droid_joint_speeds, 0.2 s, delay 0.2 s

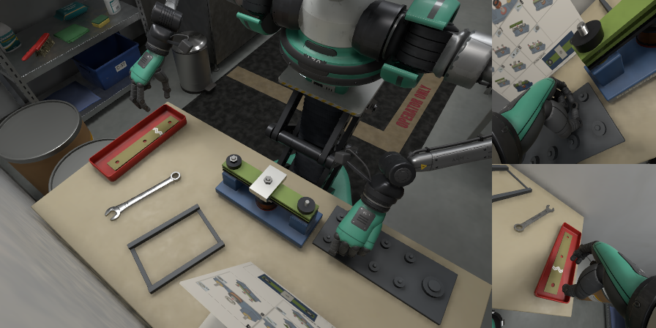R joints 115 102 -104 140 -119 70 -127, 402 -338 953, -1 1 -100, 98 -20 -1, 54, tips 15 12 125, 24 81 125, 7 81 125, -10 40 66, -22 39 60. L joints 118 87 -130 134 43 -53 62, 426 273 850, -1 0 -100, -100 4 1, 4, tips 18 -32 106, 19 -60 108, 6 -43 71, -10 -40 63, -21 -39 57. Torso joints 226. Base. Camera 772 282 1542, -46 -38 -80, -60 80 -3

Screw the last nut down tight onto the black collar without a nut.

[0.00, 0.00, 0.00, 0.00, 0.00, 0.00, 0.00, 0.44, 0.000, 0.000, 0.000, 0.000, 0.000, 0.000, 0.000, 0.000, 0.000, 0.000, 0.000, 0.000, 0.000, 0.000, 0.000, 0.07, -0.21, 0.20, 0.14, 0.07, -0.59, 0.74, 1.00, 0.000, 0.000, 0.000, 0.000, 0.000, 0.000, 0.000, 0.000, -0.013, 0.000, 0.000, -0.012, -0.003, 0.001, -0.009, 0.000, 0.000, 0.000, 0.00]
